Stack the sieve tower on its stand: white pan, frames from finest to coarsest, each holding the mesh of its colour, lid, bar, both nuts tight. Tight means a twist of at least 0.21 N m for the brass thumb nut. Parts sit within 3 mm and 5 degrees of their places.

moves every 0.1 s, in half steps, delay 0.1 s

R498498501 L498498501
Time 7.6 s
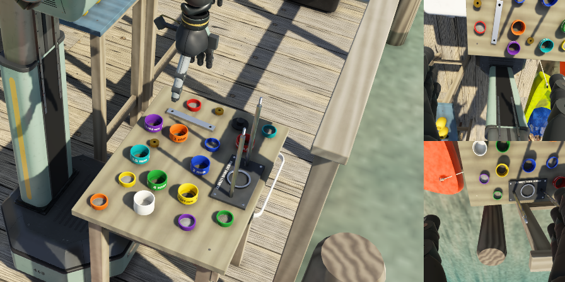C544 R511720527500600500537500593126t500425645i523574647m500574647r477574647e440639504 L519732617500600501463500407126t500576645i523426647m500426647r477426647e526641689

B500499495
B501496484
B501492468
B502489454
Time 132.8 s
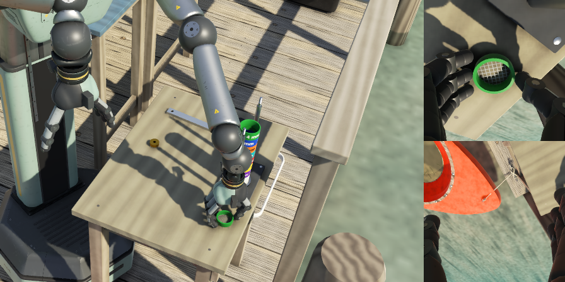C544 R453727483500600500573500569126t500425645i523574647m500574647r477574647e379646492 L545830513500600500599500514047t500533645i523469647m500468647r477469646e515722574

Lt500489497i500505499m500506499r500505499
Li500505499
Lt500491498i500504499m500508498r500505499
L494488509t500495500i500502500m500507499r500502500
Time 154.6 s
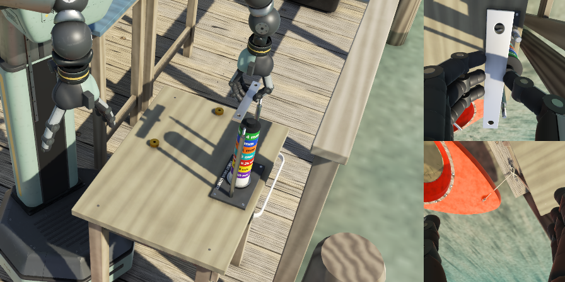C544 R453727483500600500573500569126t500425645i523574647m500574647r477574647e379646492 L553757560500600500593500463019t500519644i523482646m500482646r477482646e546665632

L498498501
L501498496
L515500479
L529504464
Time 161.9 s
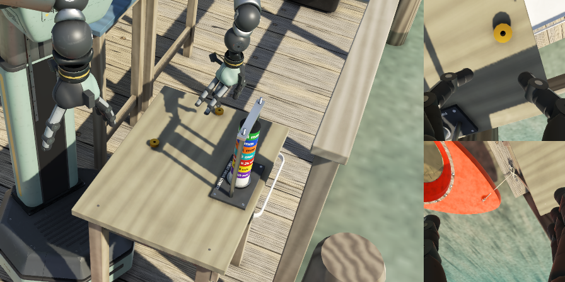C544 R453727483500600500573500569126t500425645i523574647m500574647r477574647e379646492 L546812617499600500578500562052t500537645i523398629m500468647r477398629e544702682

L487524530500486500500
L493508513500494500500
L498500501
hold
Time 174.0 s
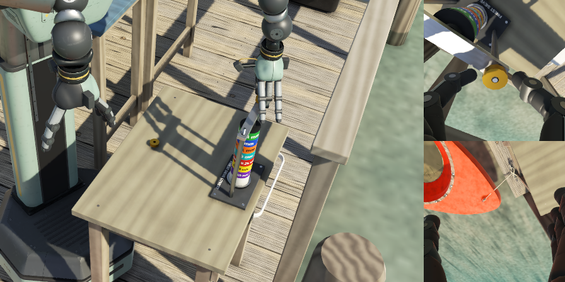C544 R453727483500600500573500569126t500425645i523574647m500574647r477574647e379646492 L563764566500600500473500596040t500530645i523397629m500472646r477400631e549672637

L497500503500394500500e499500494
L500498502500400500500
L498496500498436500500e499498494
hold
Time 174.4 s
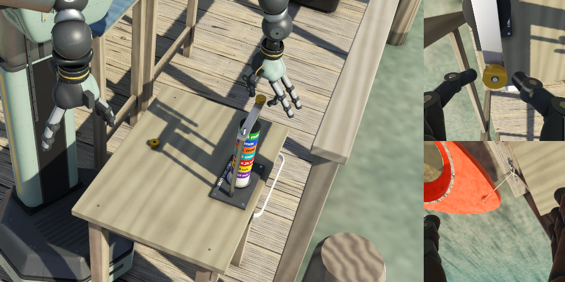C544 R453727483500600500573500569126t500425645i523574647m500574647r477574647e379646492 L563764566500600500415500553040t500530645i523397629m500472646r477398629e549672637

L498498501500498500500
hold
Lt500499500m500501500
L498498501500504500500t500496500m500505500
L498498501500506500500t500492500m500508500
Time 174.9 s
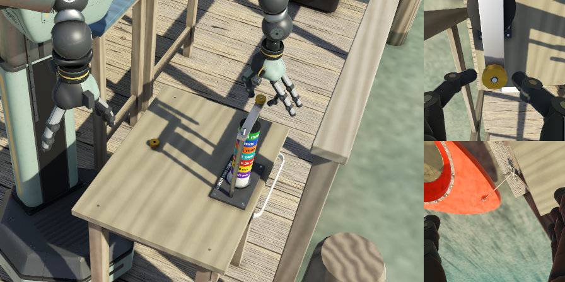C544 R453727483500600500573500569126t500425645i523574647m500574647r477574647e379646492 L563764567500600500413500549040t500530645i523397629m500472646r477398629e549672637

Lt500489500m500510500
Lt500498500i500501501m500504499r500501501
Lt500501500i500500501m500500501r500499500
L498498501500508500500t500498499i500501501m500505498r500501501
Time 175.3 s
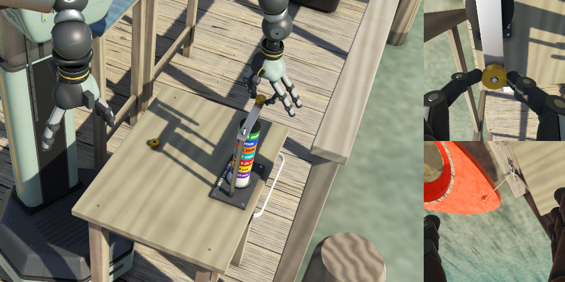C544 R453727483500600500573500569126t500425645i523574647m500574647r477574647e379646492 L562764567500600500414500552025t500522645i523397629m500479647r477398629e549672637

L498498501500546500500t500492498i500505504m500512496r500504504
L498498501500586500500t500489497i500507506m500517494r500507506
L496498501500604500500i500507505r500507506e494484490
L496498501500608500500t500490497i500505503r500507505
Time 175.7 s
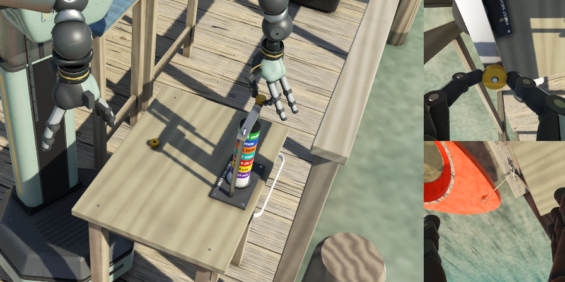C544 R453727483500600500573500569126t500425645i523574647m500574647r477574647e379646492 L563764567500600500436500577023t500522644i523404635m500481646r477401633e549671637

L498498501500606500500i500503502r500506505e492482490
L498498501500606500500i500501500r500504503
L498498501500606498500
L498498500500610500500e499500494
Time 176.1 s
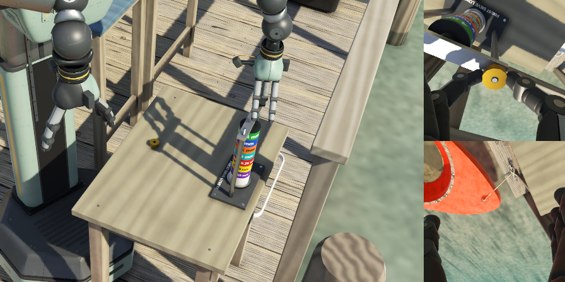C544 R453727483500600500573500569126t500425645i523574647m500574647r477574647e379646492 L562764567500600500502500600022t500521644i523412641m500481646r477410639e547667636

L498498500500606500500
L498498500500608500500e501502496
L498498500500608500500
L498498500500608500500
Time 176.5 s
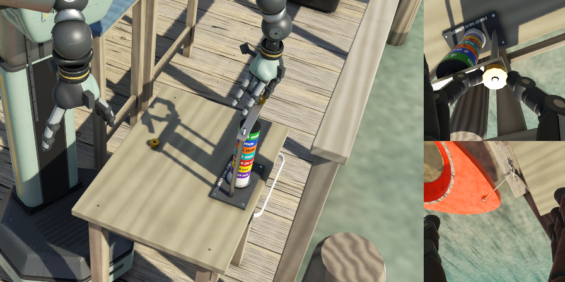C544 R453727483500600500573500569126t500425645i523574647m500574647r477574647e379646492 L562764567500600500574500567022t500522644i523416643m500481646r477410640e547666636

L498498500500608498500e501504496
L498498500500608498500
L498498500500608500500e503508497
L498498500500608500500
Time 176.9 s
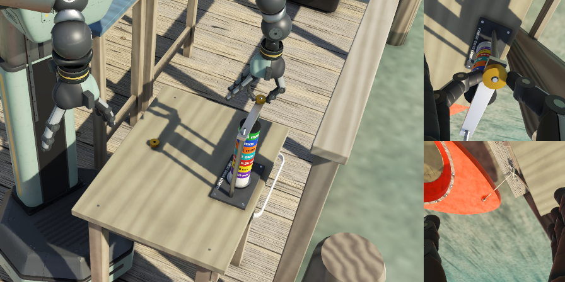C544 R453727483500600500573500569126t500425645i523574647m500574647r477574647e379646492 L562764567500600500600500491022t500522644i523416643m500481646r477410640e547666635

L498498500500606500500
L496498499500606500500e501504494
L496498499500608500500
L496498499500608500500e501502494
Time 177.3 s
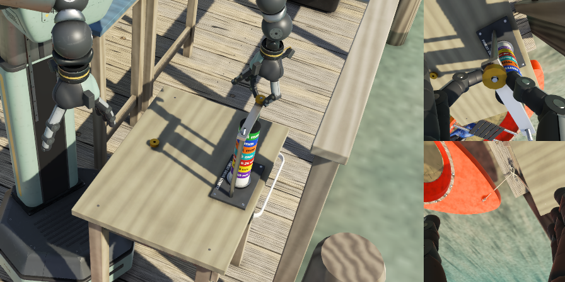C544 R453727483500600500573500569126t500425645i523574647m500574647r477574647e379646492 L563764567500600500553500415022t500521644i523416643m500481646r477410640e547666636

L496498499500608500500
L496498499500608500500e499502494
L496498499500606498500e503510497
L496498499500608500500
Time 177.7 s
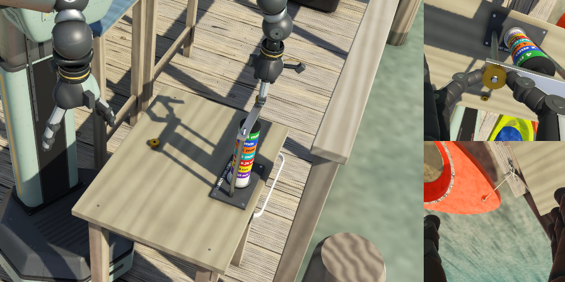C544 R453727483500600500573500569126t500425645i523574647m500574647r477574647e379646492 L563764567500600500474500403022t500521644i523416643m500481646r477410640e547666635

L496498499500608500500e499500494
L496498499500608500500
L496498501500608500500
L496498501500600500500
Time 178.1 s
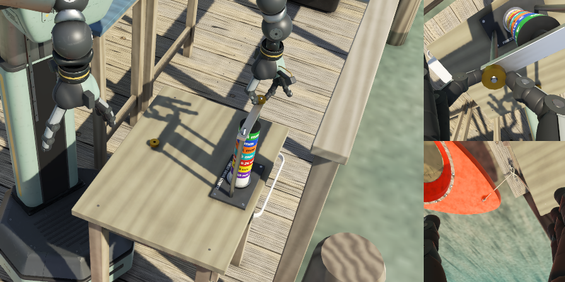C544 R453727483500600500573500569126t500425645i523574647m500574647r477574647e379646492 L563764567500600500417500444022t500521644i523416643m500481646r477410640e547666635

L496498501500562500500
hold
hold
L498498501500500500500
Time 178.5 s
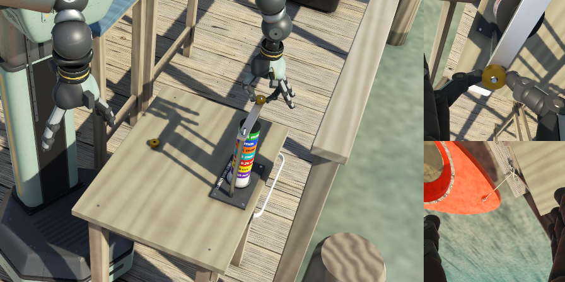C544 R453727483500600500573500569126t500425645i523574647m500574647r477574647e379646492 L563764567500600500400500499022t500521644i523416643m500481646r477410640e546664635

hold
hold
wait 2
L496498501500502500500t500495499i500498499m500508498
L496498501500498500500t500499500i500499500m500501500
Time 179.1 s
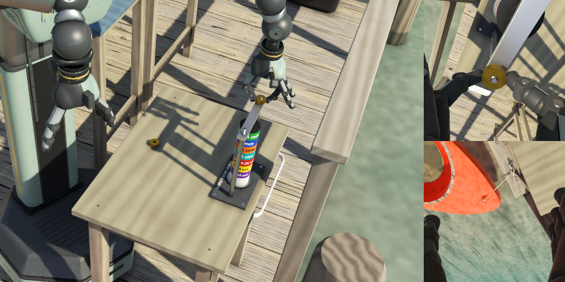C544 R453727483500600500573500569126t500425645i523574647m500574647r477574647e379646492 L563764567500600500400500499022t500521644i523416643m500481646r477410640e546664635

L498498500500458500500t500501500m500499500
L498498501500414500500
L498498501500394500500t500501500i500501500
L498498501498392500500t500502500i500499500m500500499r500499499
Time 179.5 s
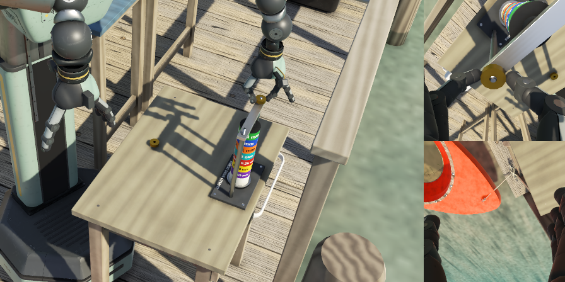C544 R453727483500600500573500569126t500425645i523574647m500574647r477574647e379646492 L562764566500600500409500459027t500522645i523415643m500477647r477410640e547666635

L500498502498392500500t500506500i500497498m500496499r500497498e506514499
L497498503500392500500t500507500i500489493m500494499r500495496
L498498501500392500500i500488492m500495500r500489492
L498500500500392500500i500488491
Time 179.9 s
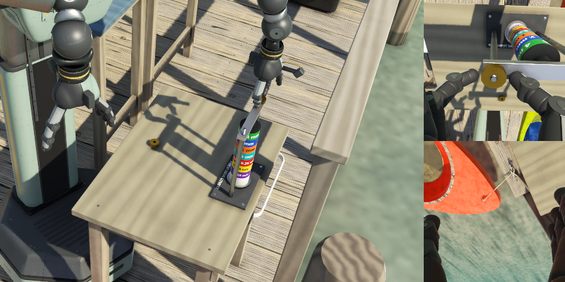C544 R453727483500600500573500569126t500425645i523574647m500574647r477574647e379646492 L562764567500600500469500405037t500528645i523409639m500473646r477409639e548669636

L498498500500392500500i500492493r500493494
L498498501500392500500i500496496e499500496
L500498502498392500500i500496496r500496497e497492495
L498498501500392500500i500496496r500496497
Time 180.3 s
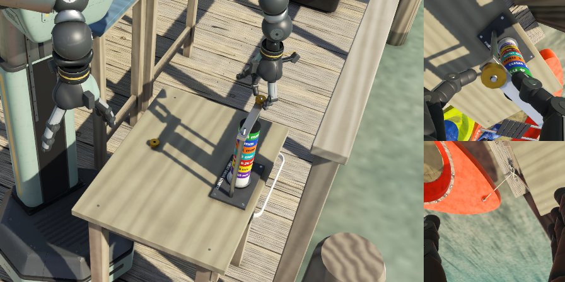C544 R453727483500600500573500569126t500425645i523574647m500574647r477574647e379646492 L563764566500600500549500413040t500530645i523403634m500472646r477405635e549672637

L497498503500392500500i500493494e499500494
L500498502500394500500r500496497e497496493
L498498500500394500500i500496496r500496496
L498500501500392500500e501504494
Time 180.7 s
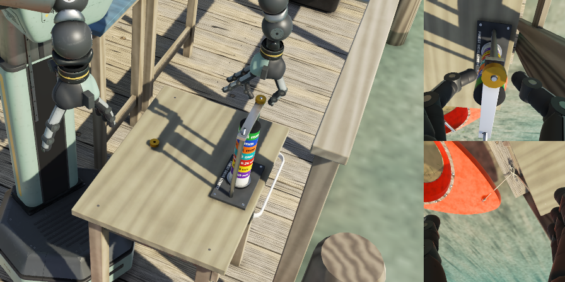C544 R453727483500600500573500569126t500425645i523574647m500574647r477574647e379646492 L563764566500600500597500476040t500530645i523398630m500472646r477401632e549672637

L498498501500392500500r500496496e497494493
L498496501498394500500i500499499r500496496
L498498501500392500500e501502496
L500500502500390500500e498494491
